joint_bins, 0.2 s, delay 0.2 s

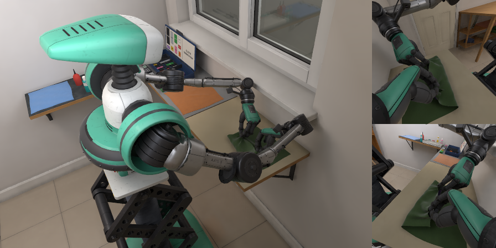R joints 53 15 -35 50 77 -98 -64, 488 -103 47, -42 0 -91, 0 100 0, 0, tips 15 46 121, 23 56 124, 6 52 123, -10 43 56, -22 42 51. L joints 61 13 -59 48 96 -85 -59, 485 26 45, -42 0 -91, 0 100 0, 0, tips 16 -44 122, 23 -56 125, 6 -55 124, -10 -43 56, -22 -42 51. Torso joints 277. Base. Camera -101 -771 956, 29 71 -65, 88 -45 -10

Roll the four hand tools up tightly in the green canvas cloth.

119 136 131 154 128 129 137 1 128 128 128 128 128 128 128 128 128 128 128 128 128 128 128 123 139 129 153 126 133 137 0 128 128 128 128 128 128 128 128 128 128 128 128 128 128 128 128 128 128 128
